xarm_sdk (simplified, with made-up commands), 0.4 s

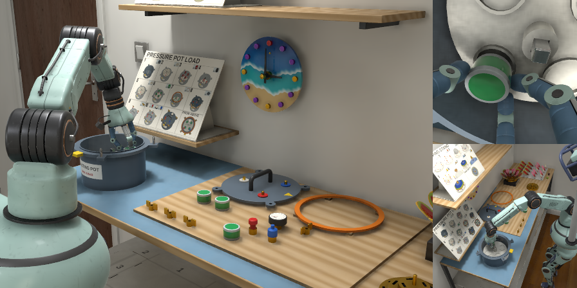R 524 399 107, 16 -15 -98, 40 91 -8, 34, tips 0 -47 146, 12 7 148, -11 7 148. Base. Camera -560 -1015 658, 70 65 -29, 68 -74 0
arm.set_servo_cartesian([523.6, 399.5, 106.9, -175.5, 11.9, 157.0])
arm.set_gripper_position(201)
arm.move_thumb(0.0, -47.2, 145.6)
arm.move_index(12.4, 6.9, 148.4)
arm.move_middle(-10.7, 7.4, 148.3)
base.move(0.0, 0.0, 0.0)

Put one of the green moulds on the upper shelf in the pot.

arm.set_servo_cartesian([523.7, 399.8, 96.8, -175.5, 12.0, 157.0])
arm.set_gripper_position(112)
arm.move_thumb(0.0, -44.2, 145.9)
arm.move_index(10.6, 5.0, 147.8)
arm.move_middle(-9.0, 6.1, 147.6)
